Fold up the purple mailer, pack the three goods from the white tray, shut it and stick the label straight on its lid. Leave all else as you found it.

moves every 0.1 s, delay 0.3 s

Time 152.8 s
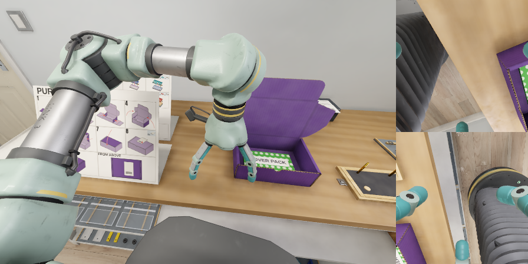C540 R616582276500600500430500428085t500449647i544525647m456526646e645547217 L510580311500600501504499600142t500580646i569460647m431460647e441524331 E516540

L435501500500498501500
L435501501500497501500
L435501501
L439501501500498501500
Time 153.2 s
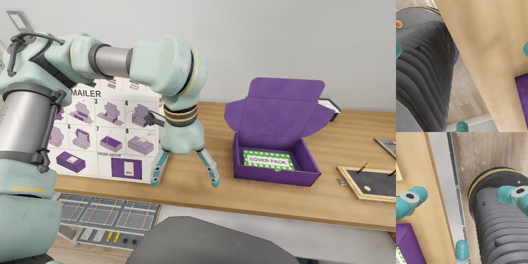C540 R616582276500600500430500428085t500449647i544525647m456526646e645547217 L491580309501600500502500600142t500580646i569460647m431460647e423525328 E516540

L458501500
L479500500
hold
hold
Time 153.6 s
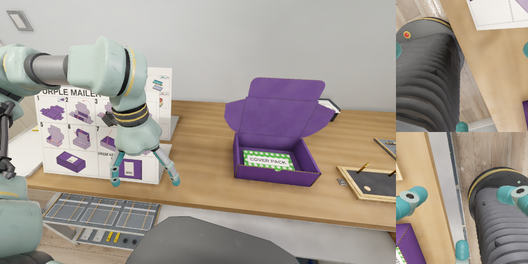C540 R616582276500600500430500428085t500449647i544525647m456526646e645547217 L468581310501600500499500600142t500580646i569460647m431460647e398530317 E516540

L501499499
hold
hold
hold
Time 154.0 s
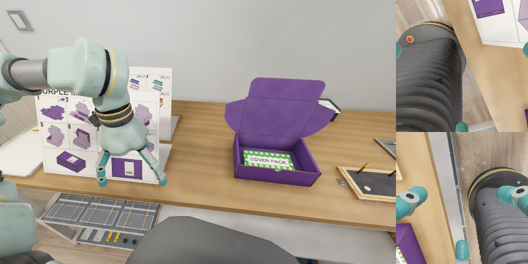C540 R616582276500600500430500428085t500449647i544525647m456526646e645547217 L463581310500600500498500600142t500580646i569460647m431460647e394531314 E516540

L500499499
hold
hold
hold
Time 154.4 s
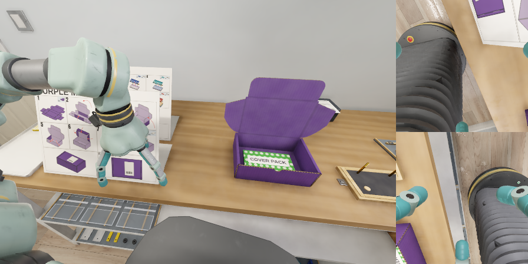C540 R616582276500600500430500428085t500449647i544525647m456526646e645547217 L463581310500600500498500600142t500580646i569460647m431460647e394531314 E516540

hold
B499504500
B498511500
B497520500
B496528500
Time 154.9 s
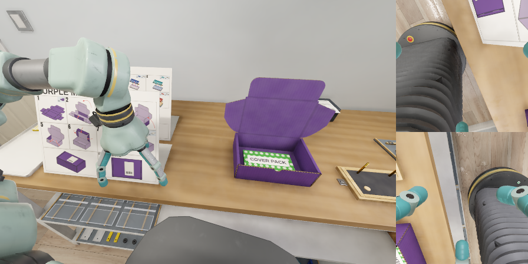C540 R616582276500600500430500428085t500449647i544525647m456526646e645547217 L463581310500600500498500600142t500580646i569460647m431460647e393531314 E516540

B495536500
B494544500
B493550500
B492556500
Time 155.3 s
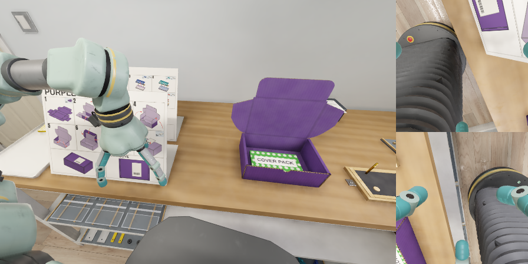C540 R615582276500600500430500428085t500449647i544525647m456526646e646546217 L462581310500600500498500600142t500580646i569460647m431460647e394531314 E516540

B492561500
B491566500
B490569500
B490572500
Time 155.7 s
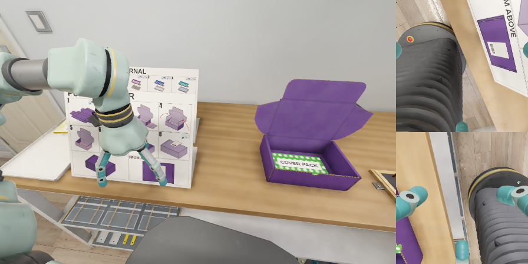C540 R616582276500600500430500428085t500449647i544525647m456526646e645547217 L463581310500600500498500600142t500580646i569460647m431460647e393531314 E516540

B490573500
B490573500
B489573500
B490572500
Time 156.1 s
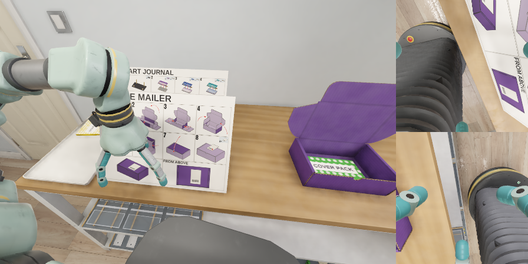C540 R616582276500600500430500428085t500449647i544525647m456526646e649547217 L463581310500600500498500600142t500580646i569460647m431460647e398531314 E516540

B490569500
B491565500
B491561500
B492556499
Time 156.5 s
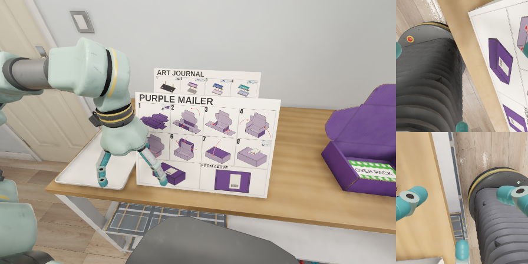C540 R616582276500600500430500428085t500449647i544525647m456526646e649547217 L463581310500600500498500600142t500580646i569460647m431460647e398531314 E516540

B493550499
B494544500
B495536500
B496528500
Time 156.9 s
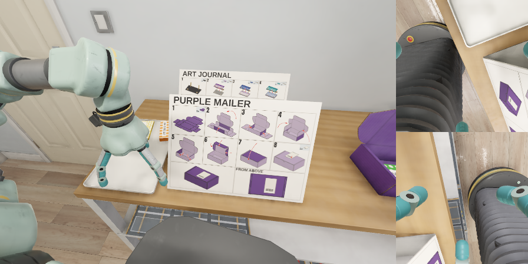C540 R616582276501600500430500428085t500449647i544525647m456526646e646547217 L463581310500600500498500600142t500580646i569460647m431460647e395531314 E516540

L502498498500500500500 B497520500
B498512500
hold
hold
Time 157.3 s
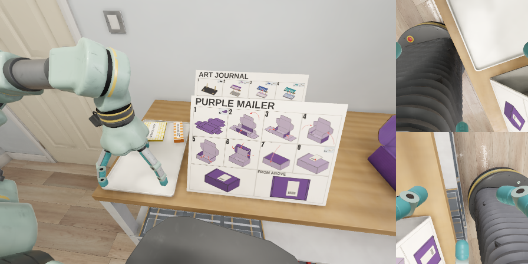C540 R617582276501600500430500428085t500449647i544525647m456526646e648547217 L464581310500600500498500600142t500580646i569460647m431460647e396531314 E516540

hold
hold
hold
hold
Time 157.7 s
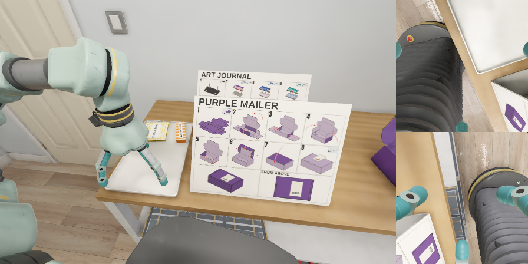C540 R616582276500600500430500428085t500449647i544525647m456526646e645547217 L463581310500600500498500600142t500580646i569460647m431460647e394531314 E516540

hold
hold
L495502521498500500500t500501500i501499500m499499500
L490506543497500500500
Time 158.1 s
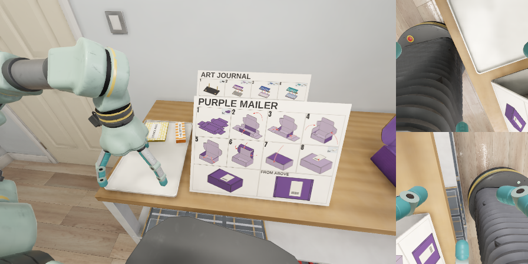C540 R616582276500600500430500428085t500449647i544525647m456526646e646547217 L463581310500600500498500600142t500580646i569460647m431460647e394531314 E516540

L486510559495499500500
L485511562496499500500
L485510562496500500500
L485510562496500500500
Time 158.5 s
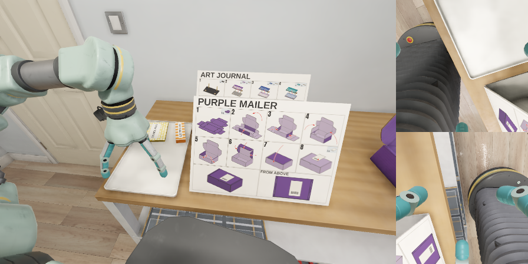C540 R616582276500600500430500428085t500449647i544525647m456526646e645547217 L461582319500600497498503600142t500581646i570460647m430459646e392534314 E516540

L486510561496500500500
L486510561496500500500
L486510562497500500500
L486509562497500500500
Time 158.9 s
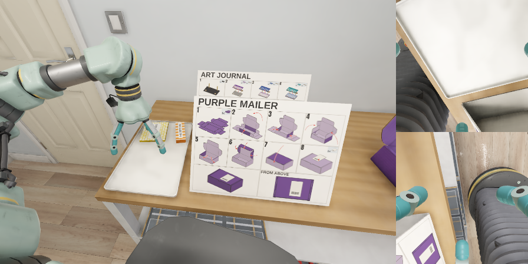C540 R616582276500600500430500428085t500449647i544525647m456526646e645547217 L456586341500600491497509600142t500581646i570459647m430459646e393540316 E516540

L486509562497499500500
L487509561497500500500
L488508554497500500500
L490507547497500500500
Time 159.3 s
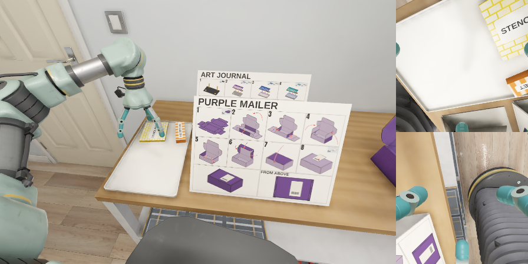C540 R616582276500600500430500428085t500449647i544525647m456526646e645547217 L451590363501599485497515599142t500581646i570459647m430459646e400544322 E516540

L491505540
L494503526499500500500
L497501512
hold
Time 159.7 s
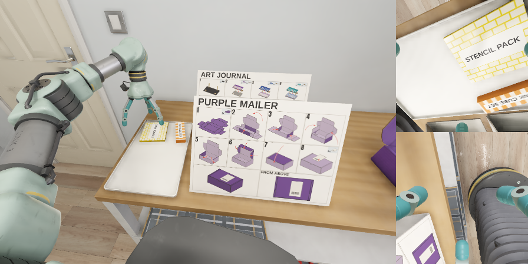C540 R616582276500600500430500428085t500449647i544525647m456526646e645547217 L447593382501598479497521598142t500581646i570459647m430459646e415546330 E516540

hold
hold
L499518498
L498535497
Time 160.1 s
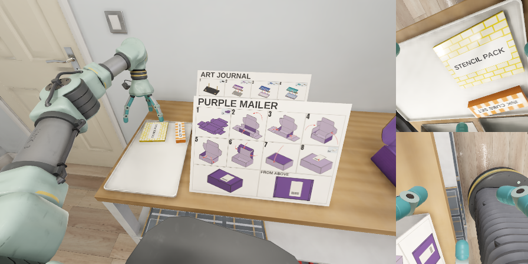C540 R616582276500600500430500428085t500449647i544525647m456526646e645547216 L446594387501598479497521598142t500581646i570459647m430459646e424547333 E516540

L497541496
L498530497501500500500
L499518498
L500511498
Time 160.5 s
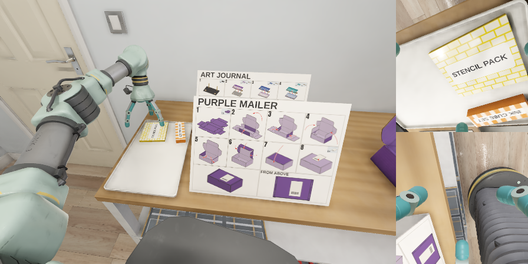C540 R616582276500600500430500428085t500449647i544525647m456526646e645547216 L445604387501598479497521598142t500581646i570460647m430459646e422553333 E516540

L501506495
L502503491
L503501486
L505500483
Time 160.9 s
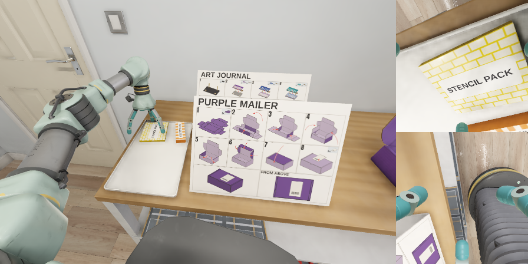C540 R616582276500600500430500428085t500449647i544525647m456526646e645547216 L445609387501598480497520598142t500581646i570460647m430459646e421557332 E516540

L506499481
L507496483500500500500
L508481490503500500500
L510466498508500500500
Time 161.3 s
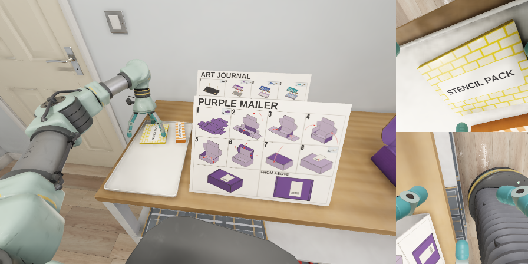C540 R616582276500600500430500428085t500449647i544525647m456526646e645547216 L447610382501598480497520598142t500581646i570460647m430459646e416557331 E516540

L513462502514500501500
L516471502517500501500
L513484500513500500500
L506492500
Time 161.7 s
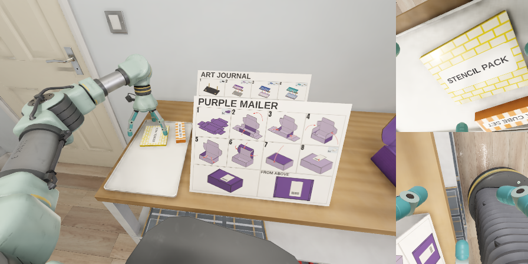C540 R616582276500600500430500428085t500449647i544525647m456526646e645547216 L450603380500599486497514599142t500581646i570460647m430459646e412555329 E516540

L501498500502500500500
L499499499
hold
hold
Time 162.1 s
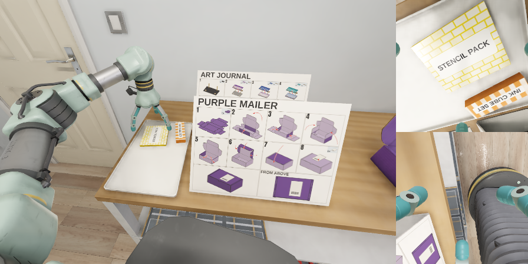C540 R616582276500600500430500428085t500449647i544525647m456526646e645547217 L454598381500600500497500600142t500581646i570460647m430459646e409552328 E516540

hold
hold
L498518501500499500500
L497536502
L497543502
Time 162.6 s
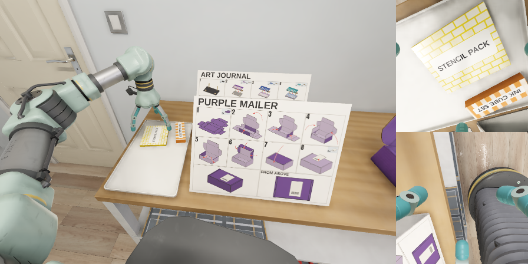C540 R616582276500600500430500428085t500449647i544525647m456526646e645547217 L454598381499600500497500600142t500581646i570460647m430459646e409552328 E516540

L498533502
L499523500
L500517499
L499510498
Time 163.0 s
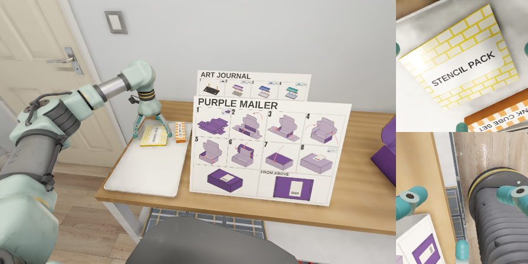C540 R616582276500600500430500428085t500449647i544525647m456526646e645547216 L453610381499600500496500600142t500581646i570460647m430459646e409560327 E516540

L499504499
hold
hold
hold
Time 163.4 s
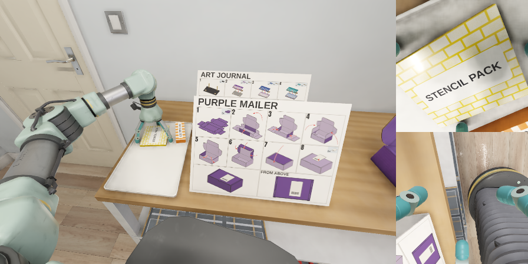C540 R616582276500600500430500428085t500449647i544525647m456526646e645547217 L453615381499600500496500600142t500581646i570460647m430459646e409563327 E516540

Lt500494500i496503500m505503500
hold
Lt500495500i496502500
Lt500497500i496502500m504503500
Li496502500m505503500
Lt500498500i496502500m505503500
Lt500497500i496502500m505503500
Lt500497500i501500500m502501500
Lt500497500i501499500m501500501
Lt500498501i494503501m507504502
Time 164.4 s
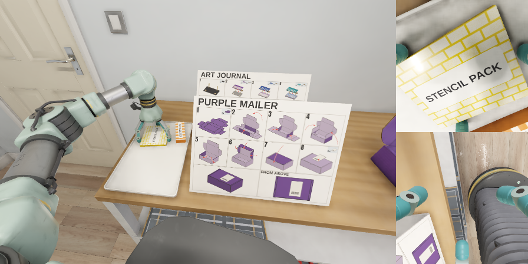C540 R616582276500600500430500428085t500449647i544525647m456526646e645547217 L453615382500600500496500600128t500573647i562464647m438464646e409563327 E516540

Lt500492502i484509502m517509502
Lt500485502i476514502m526515501
Lt500483502i475513502m527515501
Lm526513501
Lm526513501
hold
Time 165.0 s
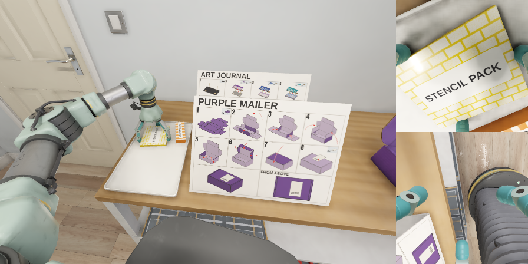C540 R616582276500600500430500428085t500449647i544525647m456526646e645547217 L453615382500600500496500600121t500568648i561467647m440467647e409563327 E516540

Li475511501
hold
L499494499
L499484499
L500468499500499499500
L500453499
L500444499
L500441499
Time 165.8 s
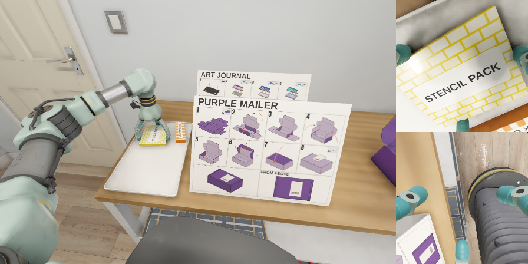C540 R616582276500600500430500428085t500449647i544525647m456526646e645547216 L453612382499600500496500600121t500568648i561466647m440467647e409562327 E516540

L500451499
L500471499i474510501
hold
L499498499
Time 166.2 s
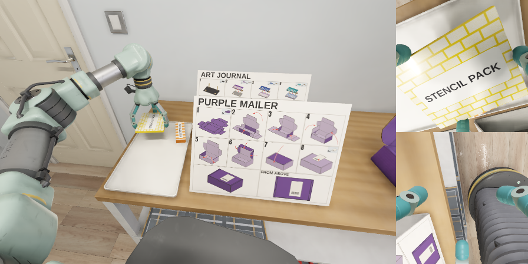C540 R616582276500600500430500428085t500449647i544525647m456526646e645547217 L453593382500600500495500600121t500568648i561466647m440467647e409551328 E516540

hold
hold
L503496479500491500500
L506494459500481500500
L508492443500474500500
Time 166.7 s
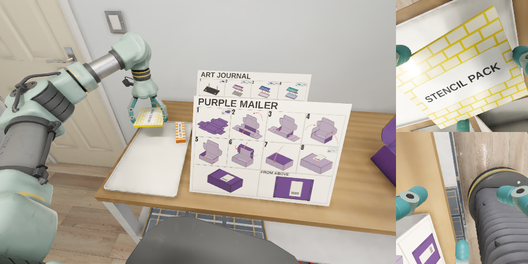C540 R616582276500600500430500428085t500449647i544525647m456526646e645547217 L453589381500600500495500600121t500568648i560466647m440467647e410547328 E516540

L508492440500472500500
L508493440500472500500m527512501
L509493441499472500500
L509493441499472500500
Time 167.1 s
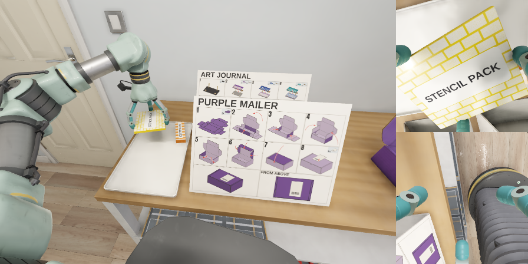C540 R616582276500600500430500428085t500449647i544525647m456526646e645547216 L455588371500600501477499597121t500568648i560466647m440467647e404544324 E516540

L509493441499472500500
L508493440499472500500
L508493440499472499500
L508493440499472499500t499485501i474511501m528511501
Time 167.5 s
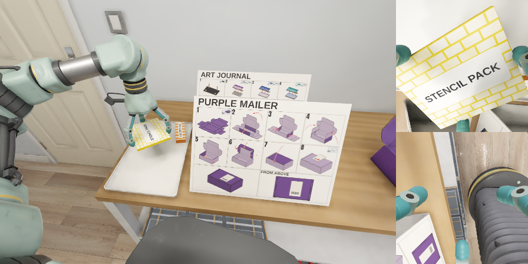C540 R616582276500600500430500428085t500449647i544525647m456526646e645547217 L459586350500600501446499584121t500568648i560466647m440467647e396538318 E516540

L509493441499472500500
L509492441499472500500
L508493444499474500500
L505495461499482500500
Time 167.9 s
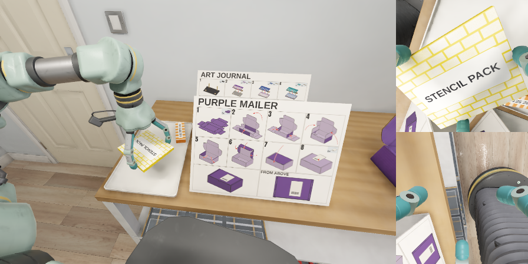C540 R616582276500600500430500428085t500449647i544525647m456526646e645547217 L462584329500600501420499560121t500568648i560466647m440467647e393531313 E516540

L502497480499491500500
hold
Lt499486501i473510501
hold
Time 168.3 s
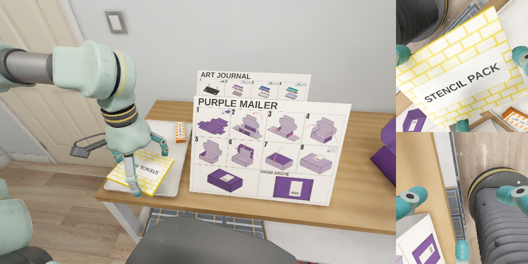C540 R616582276500600500430500428085t500449647i544525647m456526646e645547217 L464582310499600501406499533121t500567648i560466647m440466647e394522311 E516540

hold
hold
B500498500
B501493500
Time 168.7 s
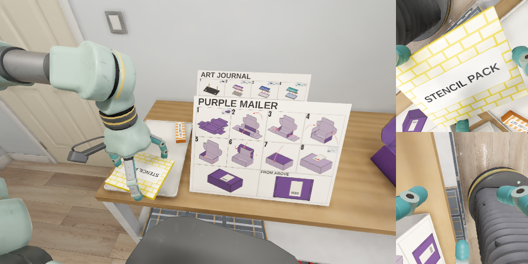C540 R616582276500600500430500428085t500449647i544525647m456526646e645547217 L465582309499600500405500531121t500567648i560465647m440466647e395522311 E516540

B502486500
B504477500
B505469500
B506462500
B506455500
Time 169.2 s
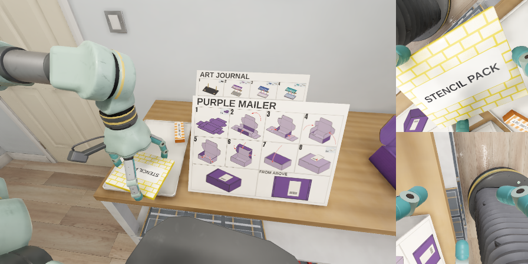C540 R617582276501600500430501428085t500449647i544525647m456526646e647547217 L465582309500600500405500531121t500567648i560465647m440466647e396522311 E516540

B507449501
B508444501
Lt499487501m528511501 B509439500
B510435500
